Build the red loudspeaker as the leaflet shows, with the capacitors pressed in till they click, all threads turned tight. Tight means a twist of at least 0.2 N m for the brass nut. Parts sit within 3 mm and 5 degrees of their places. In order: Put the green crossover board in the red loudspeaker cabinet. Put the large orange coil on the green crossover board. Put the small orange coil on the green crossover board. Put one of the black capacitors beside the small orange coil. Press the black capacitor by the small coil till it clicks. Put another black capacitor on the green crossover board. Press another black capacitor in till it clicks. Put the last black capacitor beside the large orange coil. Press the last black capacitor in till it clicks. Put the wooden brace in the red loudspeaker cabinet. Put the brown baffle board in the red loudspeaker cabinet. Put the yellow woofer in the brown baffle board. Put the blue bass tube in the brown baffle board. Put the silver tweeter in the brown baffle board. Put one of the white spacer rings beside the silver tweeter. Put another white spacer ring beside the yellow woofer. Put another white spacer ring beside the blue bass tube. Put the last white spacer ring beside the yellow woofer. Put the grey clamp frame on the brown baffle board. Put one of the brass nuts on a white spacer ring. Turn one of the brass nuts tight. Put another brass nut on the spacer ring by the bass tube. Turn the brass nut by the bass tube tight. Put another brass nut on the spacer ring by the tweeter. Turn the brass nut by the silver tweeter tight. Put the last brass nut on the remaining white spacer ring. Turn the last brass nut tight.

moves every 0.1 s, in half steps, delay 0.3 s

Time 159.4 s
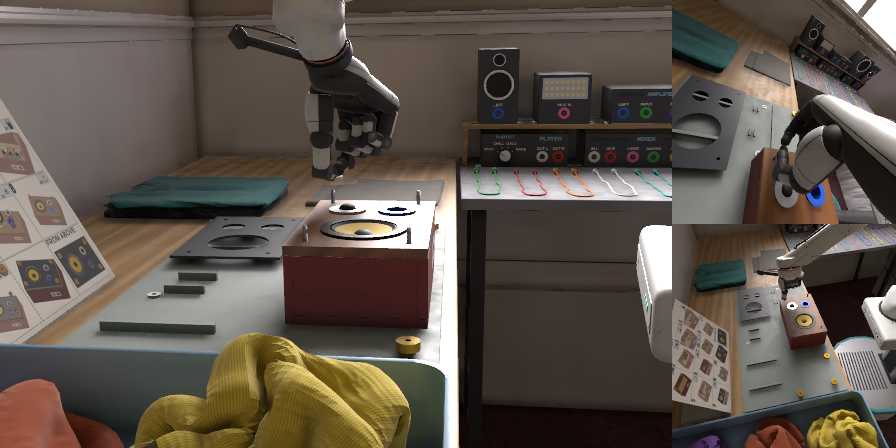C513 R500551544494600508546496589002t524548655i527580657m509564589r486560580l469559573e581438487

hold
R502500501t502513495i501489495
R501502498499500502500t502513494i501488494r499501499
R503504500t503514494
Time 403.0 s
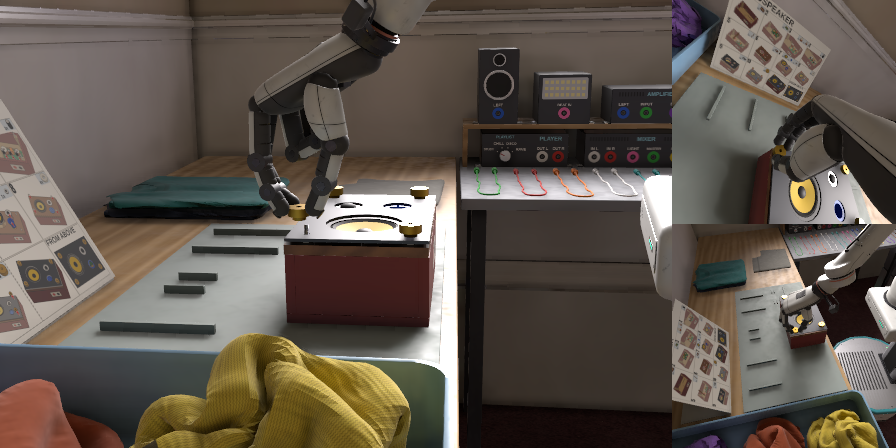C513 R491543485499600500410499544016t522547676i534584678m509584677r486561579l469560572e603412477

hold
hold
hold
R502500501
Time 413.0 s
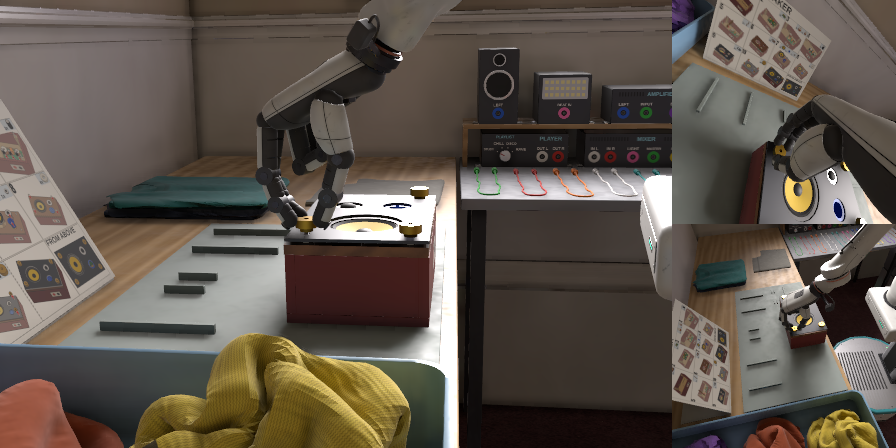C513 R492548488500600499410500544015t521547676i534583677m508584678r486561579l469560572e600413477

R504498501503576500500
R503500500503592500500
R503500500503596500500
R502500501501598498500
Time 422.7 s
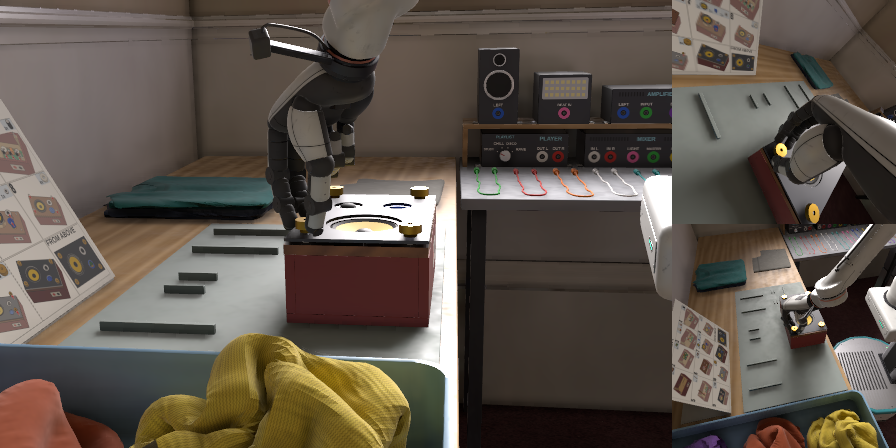C513 R492550488501600501433500574022t521544676i534589678m508588676r486560580l468559572e593415474

R504496501499486502500
Rr500500501l501500501
hold
R500498500499502502500t501501501i500501501m501499502r501497514l501496512
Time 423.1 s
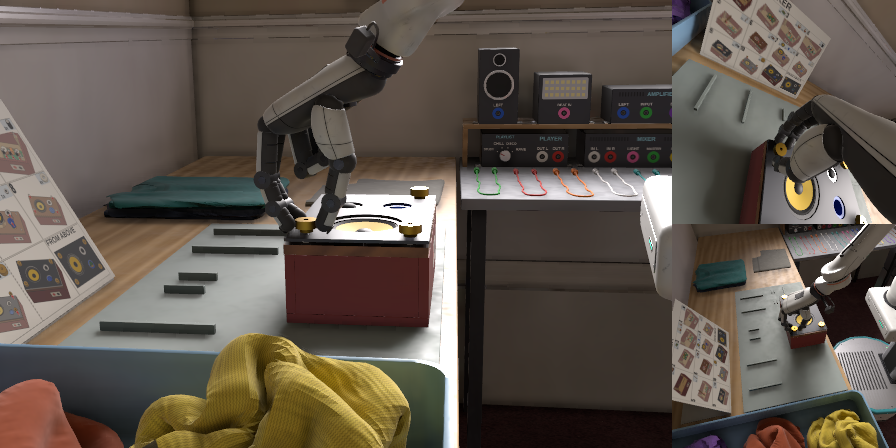C513 R492549488501600500410500543022t520545676i534589678m508588676r486560580l468559572e599413477

R500498500499504502500t501502501m501498502l501496512
Rt501503501i500501500m500502501r500498511
R502498501500504500500t501508498i499495498m500498498r499500502l501500502
R502498501500506500500t502515495i499491497m499494496r499500496l501501496
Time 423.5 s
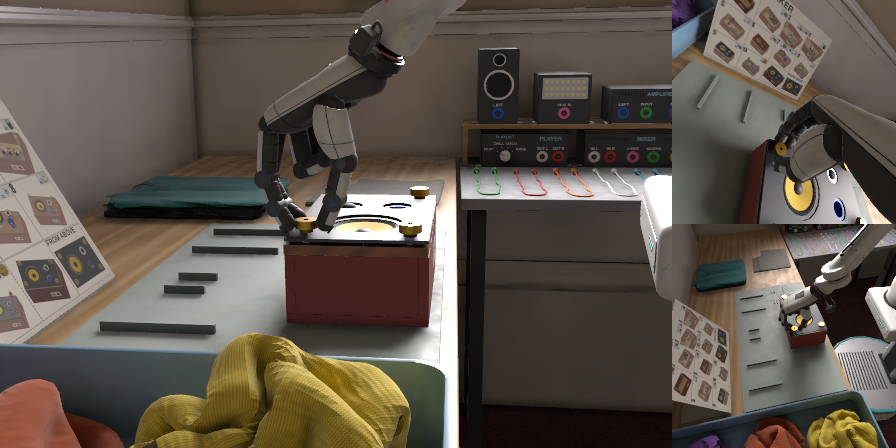C513 R492549488500600500411500545022t521546677i534590679m509588678r487557591l469555582e599413477

R500498500500510500500t502513495m500494497
R500498500500522500500t501514495i499492498m500494498r500500496l501501496
R500498500500552500500t502519493i498490497m500493498r500500496l501501497
R498498499500580500500t504527490i498487496m499490496r500501496l501501497
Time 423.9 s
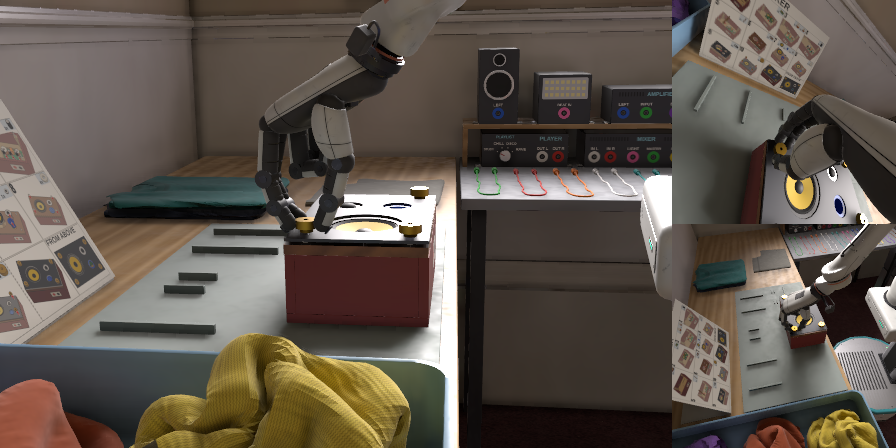C513 R492550488500600500412500548017t521549676i534588677m509586676r486557591l470556582e599413477

R498498499502594501500t504530488i497486495m499489495r500501496l500501497
R500498500501600498500t505534485i497484494m499487494r500501496l500501497
R499498502501604498500t505533487m500488495r500501496l500501497
R499498502500604497500t505532487i497485495m500489495r500501496l500501497
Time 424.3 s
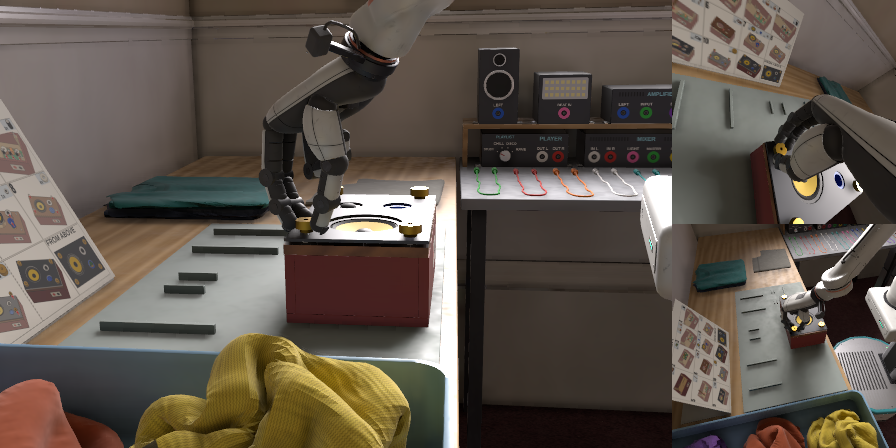C513 R492550487499600499442500581015t520549675i534586677m508585676r486558586l470557578e591416472

R500498503500606497500t505530488l500501497
R500498503500606497500t505527489i498487495m500491496r499502498
R502498504498606499500t505525491i498488496m500492497r499502498
R502498504498608499500t504524491m500493497
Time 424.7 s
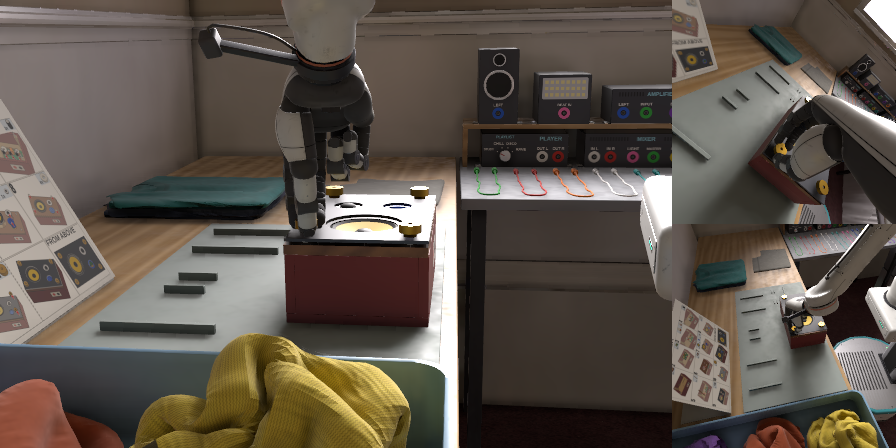C513 R492550487499600500516500599014t520550675i533586677m508584676r486559581l469559574e573426468

R502498504498606499500t504523491i498489496r500501499
R504498505497606500500t504523492
R504498505497604500500
R504498505496604499500t504525491m500492497
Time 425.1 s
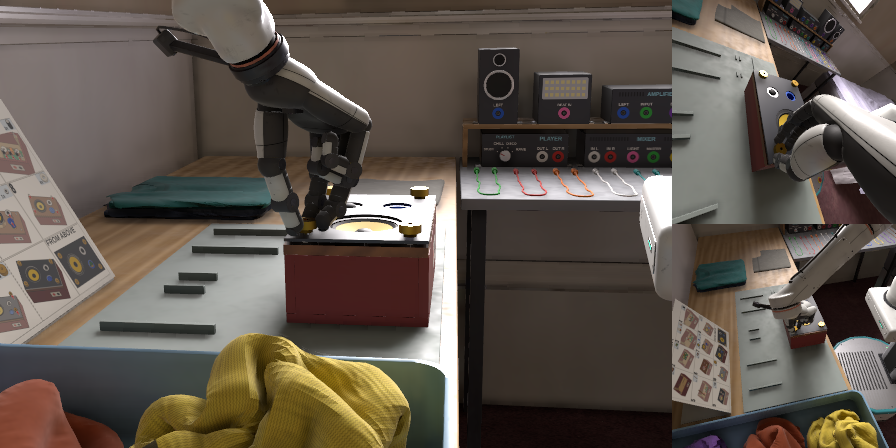C513 R491550488499600501588500548015t521549675i534586677m509585676r486560580l469559572e558439473

R504498505496606499500t505526490i497488496
R505498504497604500500
R505496504497570500500t505527490
R506496502496528502500
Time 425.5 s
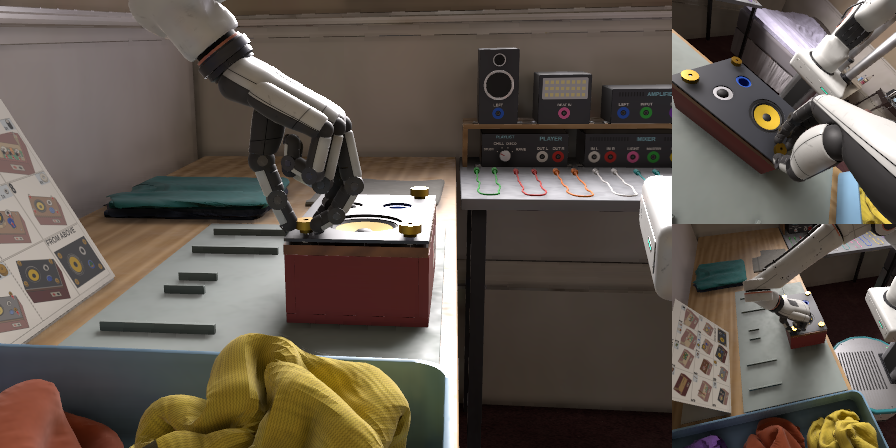C513 R491550488499600501596501471014t520549675i534586677m509585676r486561579l469559572e553444484

hold
hold
R502498501500500500500
hold
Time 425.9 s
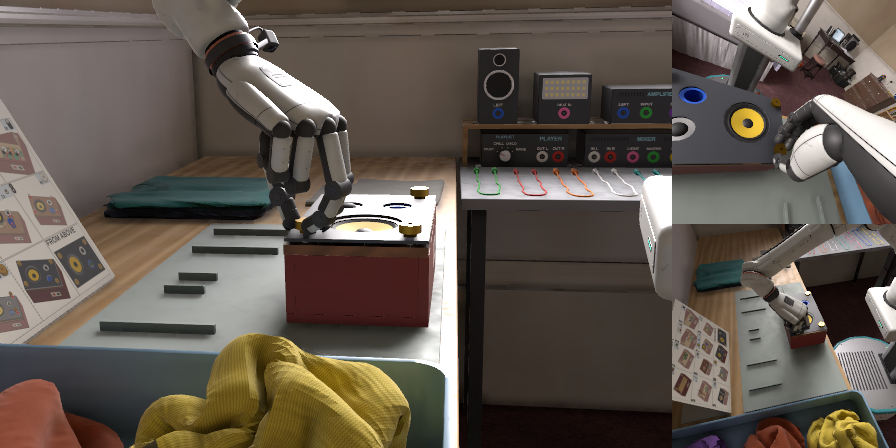C513 R491550489499600500582501442015t520549675i534586677m509585676r486561579l469559572e555443488

hold
hold
Rt505525491
R504498501499498502500t502512496i499494498m500496498
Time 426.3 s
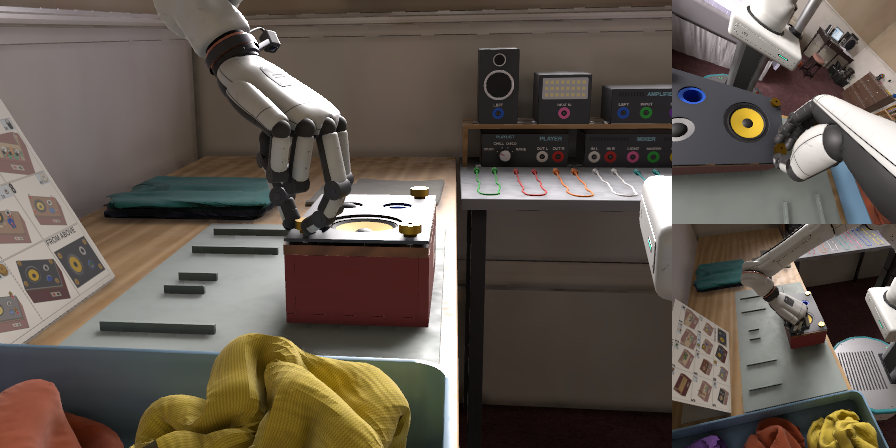C513 R491550489500600500582501442015t521549675i534586677m509585676r486561579l469559572e555443488

R504496501499496502500t500499500i500501500m500500501
R504496501500492500500m500501500
R504496501500482500500t500499500i500502500m500502500
R503498500500448500500t500500499i500502500m500502500
R503498500502412501500
R502498497502396501500i500499500m500500499
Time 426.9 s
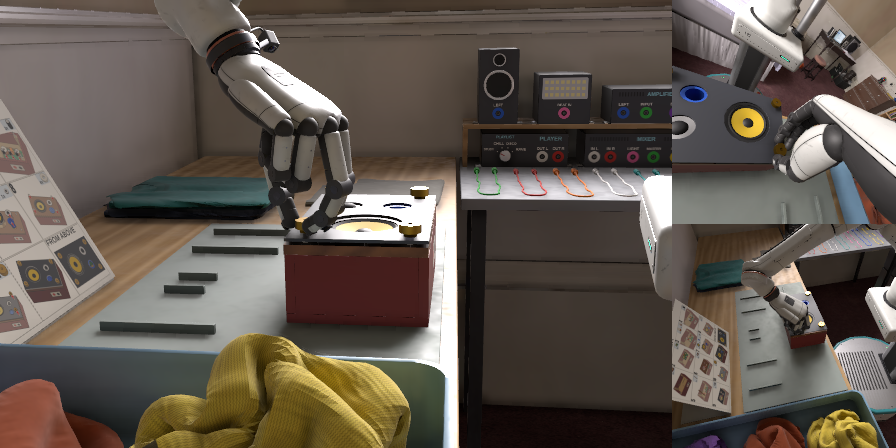C513 R491550489499600500586501449019t521546676i534588677m509586677r486561579l469559572e555443487

R502498497503394500500r501500500l499500500
R502498497504394498500t500501500
R504498498503394500500
R504498498503394500500r499500500l501500500
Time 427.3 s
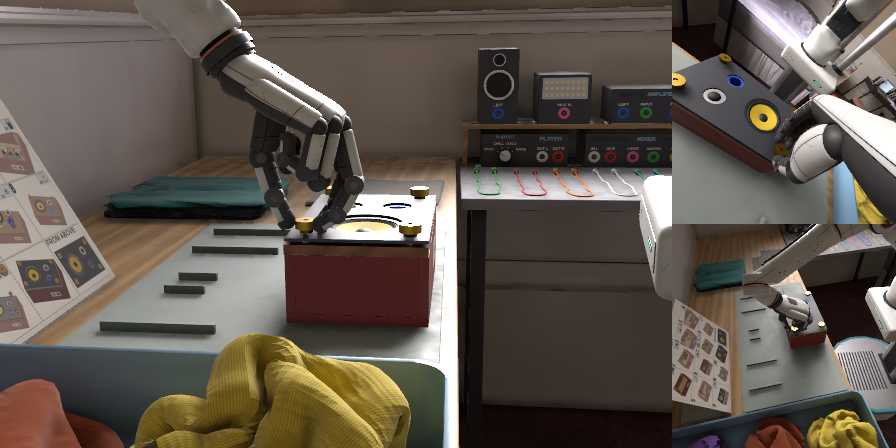C513 R491550488498600498598502519021t521546675i534588677m509588676r486561579l469559572e555441477

R504498501503394500500t500502500
R503498500503394500500
R504496501502394501500
R506496499502396501500
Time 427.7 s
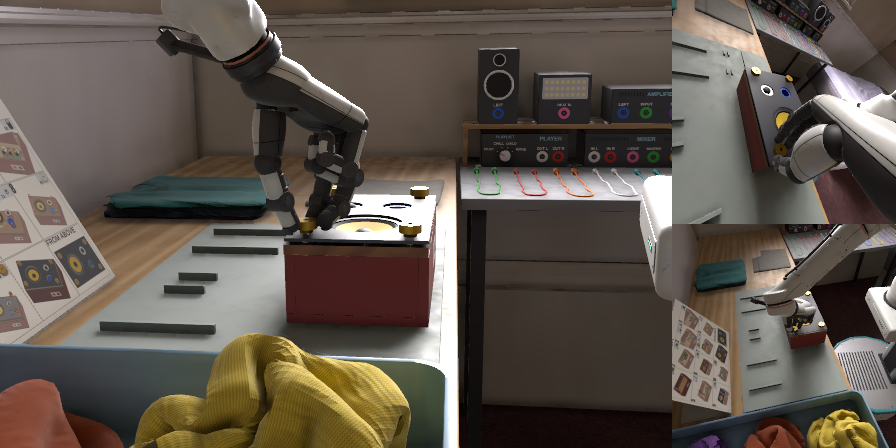C513 R492550488499600499563501578021t521546675i534588677m509588676r486561579l468559572e566431470

R506498499502396501500
R504498501500396503500t499503499
R506498502499398502500
R506496502499402502500
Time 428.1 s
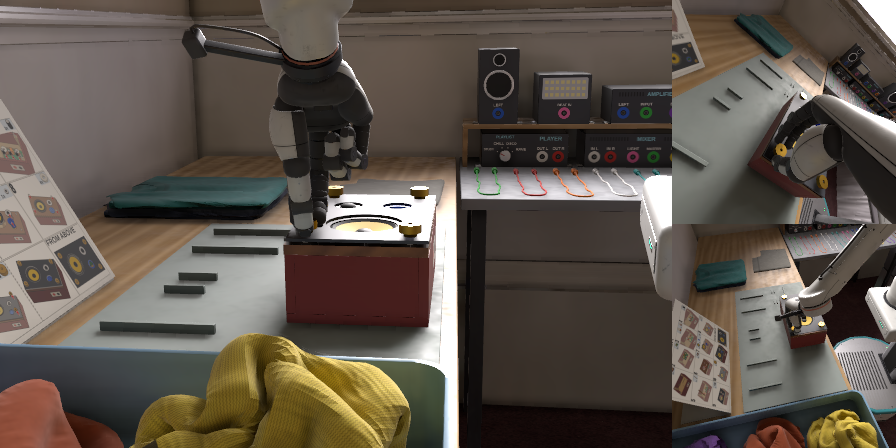C513 R492550488501600500487500599021t521546676i534588677m509588676r486561580l468559572e583420470

R506496502498408503500
R506498502498432503500
R504498501498472503500
hold
